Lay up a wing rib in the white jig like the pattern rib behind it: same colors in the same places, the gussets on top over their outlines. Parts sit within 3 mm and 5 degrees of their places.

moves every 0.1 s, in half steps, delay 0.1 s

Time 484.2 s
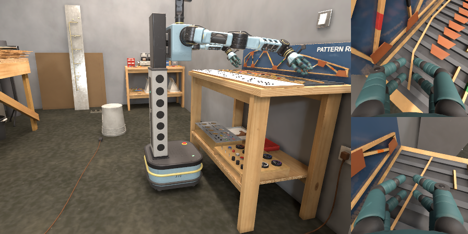C516 R687522564542562433415500447013t519485631i519514631m481515631r481486631e590481580 L645523762550576458437500423013t519515631i519486631m481486631r481514631e543478764

hold
hold
hold
R496512500 L496510497
R495524498e503504510 L495522496
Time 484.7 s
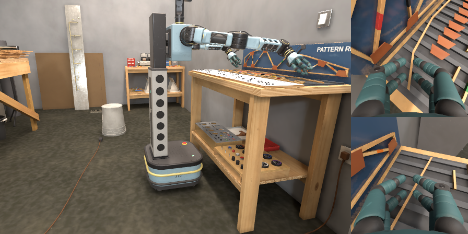C516 R687522564542562433415500447013t519485631i519514631m481515631r481486631e590481580 L645523762550576458437500423013t519515631i519486631m481486631r481514631e543478764

R495532498 L495530496
R496528497 L496530497
R496524500 L496524497
R496518500 L496518497
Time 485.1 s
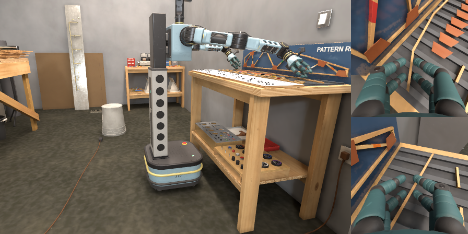C516 R687527564542562433415500447013t519485631i519514631m481515631r481486631e590482580 L645527762550576458436500423013t519515631i519486631m481486631r481514631e543480763

hold
hold
hold
hold
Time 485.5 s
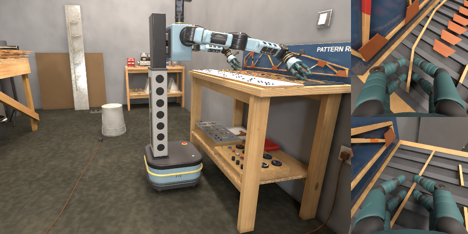C516 R687529564542562433415500447013t519485631i519514631m481515631r481486631e590483581 L645529762550576458437500423013t519515631i519486631m481486631r481514631e543481763

Rt500505500i500495500m500495500r500505500 Lt500496500i500505500m500505500r500496500
hold
Rt500505500m500495500r500505500 L497500499t500496500i500505500
Rt500505500i500495500m500500499r500501500 Lt500496500i500505500m500505500r500496500
Rt500505500i500495500m500500499 Lt500496500i500505500m500503500r500501500
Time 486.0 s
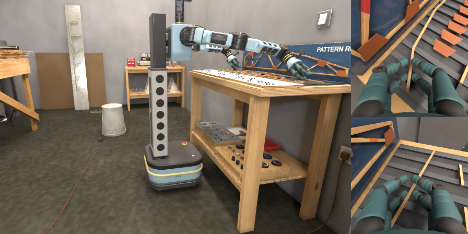C516 R687529564542562433415500447003t519490631i519510631m481512632r481489632e590483581 L645530762550576458436500423004t519511631i519490631m481490631r481511631e543481763

Rt500505500i500495500r500500499 Lt500496500i500505500m500500499r500501500
Rt500501499i500498499m500495499r500505498 Lt500495500m500500499
Rt500501499i500498498m500495499r500506498 Lt500499499i500503498m500505498r500495498
R497496499t500502499i500497498m500494499r500507498 L496496497r500495499
R497492499 L495490498t500499499i500504498m500506499r500494499
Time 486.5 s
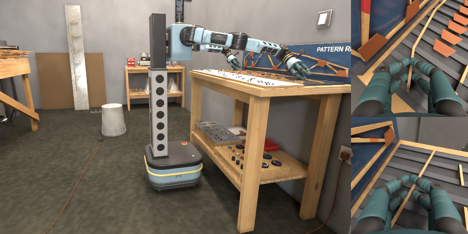C516 R687529564542562433415500447000t519493631i519507631m481512631r481489631e590483581 L645530762550576458436500423000t519507631i519494631m481491631r481511631e543481763

R497484499i500497499 L496484500
R496478500t500502499 L497478499
R496476500r500506498 L497478499
R496480500 L496480497
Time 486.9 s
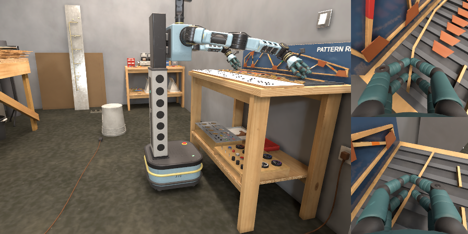C516 R687527564542562433415500447000t519494631i519507631m481511631r481489632e590482581 L645527762551576458437500423000t519507631i519494631m481491632r481510632e543481763

Lt500498499
hold
L497496499
R497498499
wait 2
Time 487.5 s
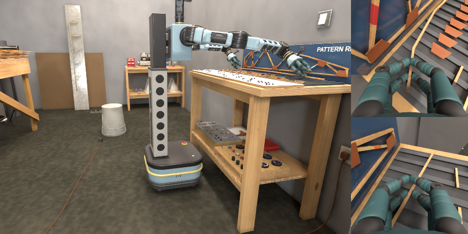C516 R687525564542562433415500447000t519494631i519507631m481511632r481489632e590481580 L645526762550576458436500423000t519507631i519494631m481491632r481510632e543480764

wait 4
L496498497
hold
L495498498
hold
hold
hold
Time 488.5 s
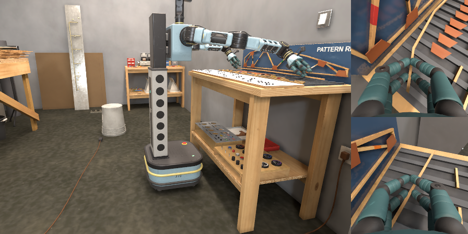C516 R687525564542562433415500447000t519494631i519507631m481511632r481489632e590481580 L645525762550576458437500423000t519507631i519494631m481491632r481510632e543480764

R496492500 L496494497
R495486498 L495488498
R485478497 L486480496
R472474494 L474474494
R449476489 L450476488
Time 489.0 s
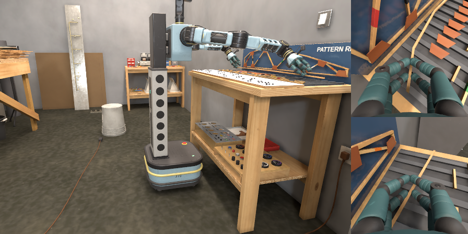C516 R686523564542562433415500447000t519494631i519507631m481511632r481489632e590481579 L644524761550576459437500423000t519507631i519494631m481491632r481510632e542479765

R427480482 L425480483
R401488476 L401488476
R385494471500502500500 L383494472
R375498469 L375498469
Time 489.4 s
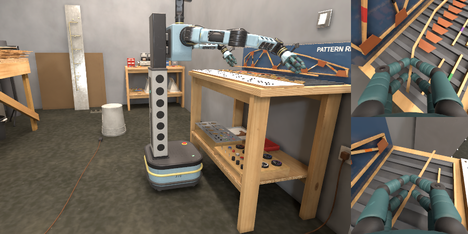C516 R674520561542561433416500447000t519494631i519507631m481511632r481489632e584479564 L632521759551576459437501422000t519507631i519494631m481491632r481510632e529478773

R372500469 L372500469
R372502469 L372500469
R374502468 L372500469
R372502469501502502500 L372500469498502501500
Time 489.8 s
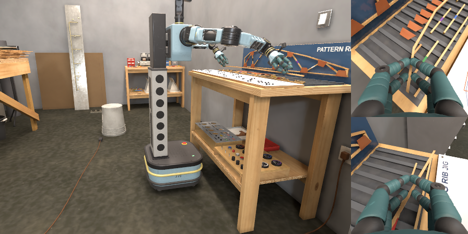C516 R653520556543561433415501447000t519494631i519507631m481511632r481489632e571478548 L611521754551576459437501422000t519507631i519494631m481491632r481510632e509476781

R372502469 L374502468
R373504470 L374504468
R375508469 L375508469
R383510472 L383510472498502501500
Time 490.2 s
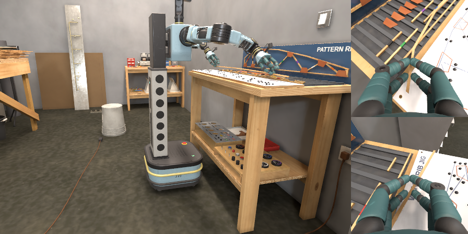C516 R632521551543561433415501447000t519494631i519507631m481511632r481489632e556476537 L590521749552575459437501422000t519507631i519494631m481491632r481510631e489473781

R396512476 L396512474e404486474
R422510481 L422510481e432492475
R446508488 L447508485
R469506494 L471506493
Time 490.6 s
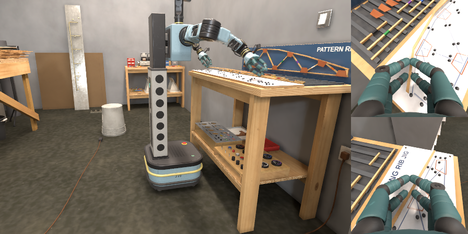C516 R616522547542561433415501447000t519494631i519507631m481511632r481489632e541472532 L574523745552575459437501422000t519507631i519494631m481491632r481510631e472470777

hold
hold
Lm500506498
hold
hold
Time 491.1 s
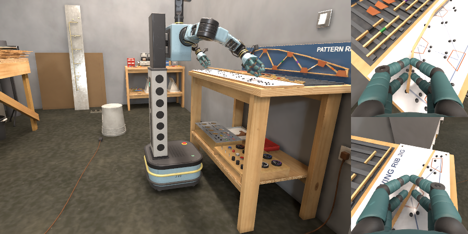C516 R614523547541561433415500447000t519494631i519507631m481511632r481489632e538471531 L572524744551575458436500423000t519507631i519494631m481491632r481510631e469470776

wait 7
R500498500
L500500500
hold
hold
hold
R497506499 L497506499
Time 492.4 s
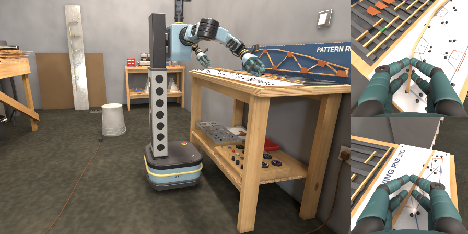C516 R614523547541562433415500448000t519494631i519507631m481511632r481489632e539471531 L572524744551575458436500423000t519507631i519494631m481491632r481510631e469470776

R499514498 L499512498
R499518498 L499516498
R500518500 L499516498
R498514501 L497512499
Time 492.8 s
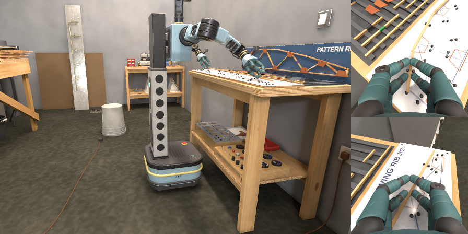C516 R614525546541561433415500448000t519494631i519507631m481511632r481489632e539472531 L572526744551575458436500423000t519507631i519494631m481491632r481510632e470470776

R498510501 L497510499
R498506501
R497504499 L498504501
hold
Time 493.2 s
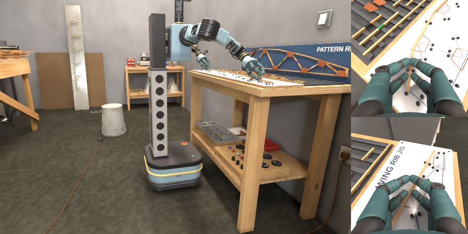C516 R614527546541561433415500448000t519494631i519507631m481511632r481489632e540472531 L572527744551575458436500423000t519507631i519494631m481491632r481510632e470470776

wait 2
Rt500501499i500498499m500496498r500505498 Lt500499499i500502499m500504498r500496498
R498498501t500497500i500501500m500499499r500502499 L497500499t500502500i500498500m500500499r500500499
R498492501t500493500i500506500m500502499r500498499 L497492499t500506500i500493500m500496499r500503499
R498482501t500492500i500507500m500503499r500496499 L497482499t500507501i500492500m500494500r500504500
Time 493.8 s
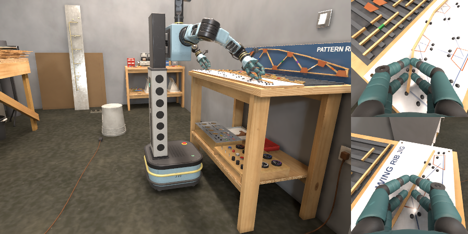C516 R614527546542561433415500448000t519493631i519507631m481511631r481489632e540472531 L572527744551575458436500423000t519508631i519494631m481491632r481510631e470470776

R497466499m500503500 L500466500r500504500
R497454499 L498454501m500497500
R497452499r500499500 L497454499t500501500
R497458499 L497460499
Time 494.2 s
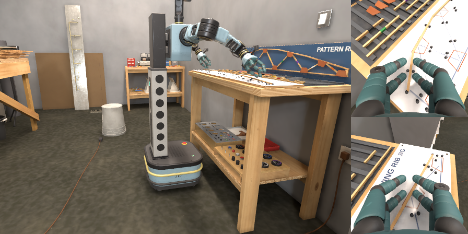C516 R614523547541562433415500447012t519486631i519514631m481514631r481486631e539471531 L572523744551575458437500423012t519514631i519486631m481486631r481514631e469470776

L499474498
hold
hold
L498498501
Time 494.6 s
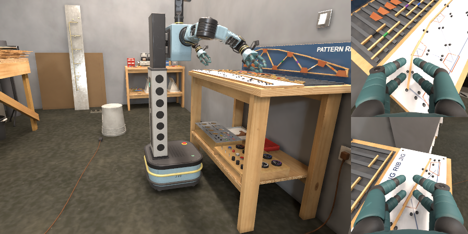C516 R614518547541562433415500447013t519485631i519514631m481515631r481485631e537471531 L572518744551575458436500423013t519515631i519486631m481485631r481515631e468469776

hold
R497498499
Lt500502501i500497501m500497501r500502501
Lt500515504i500485504m500485504r500515504
Lt500532504i500466504m500467504r500533504
Lt500544500i500455500m500456500r500545500
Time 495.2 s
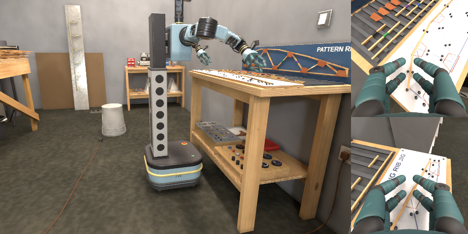C516 R614518546541562433415500447013t519485631i519514631m481515631r481485631e537471531 L572518744551575458436500423020t519518633i519483632m481482632r481518632e468469776

Lt500536496i500460496m500461496r500539496
Lt500523495i500475495r500525495
hold
hold
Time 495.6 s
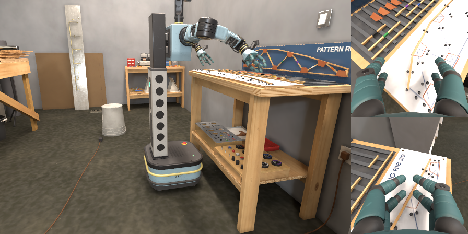C516 R614518546541562433415500447013t519485631i519514631m481515631r481485631e537471531 L572518744551575458436500423108t519562632i519439632m481439633r481561632e468469776

hold
Rt500498501i500503501m500503501r500498501
Rt500485504i500515504m500515504r500485504 Li500499500m500499500r500501500
Rt500470504i500533504m500533504r500467504
Rt500458500i500544500m500544500r500456500
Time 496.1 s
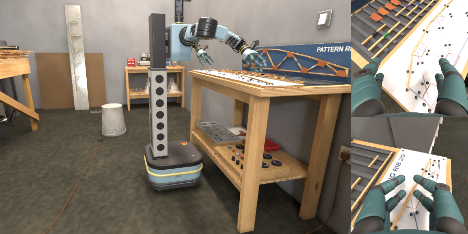C516 R614518546541562433415500447020t519482632i519518632m481518632r481483632e537471531 L572518744551575458436500423112t519566631i519434631m481435631r481566631e468469776

Rt500462497i500540497m500539497r500460497
Rt500476496
hold
Rm500505498
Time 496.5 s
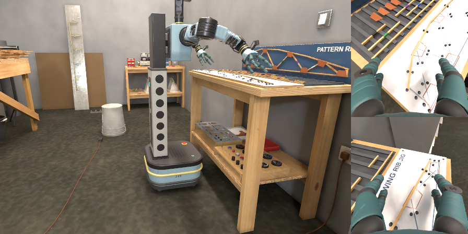C516 R614518546541562433415500447108t519437632i519561633m481561633r481439633e537471531 L572518744551575458436500423112t519566631i519434631m481434631r481566631e468469776

hold
R502498504t500511499i500489499m500489499r500511499
R506498508502496499500t500512500
R515500519503490501500t500511499i500489499m500489499r500510499 L499500498501500502500
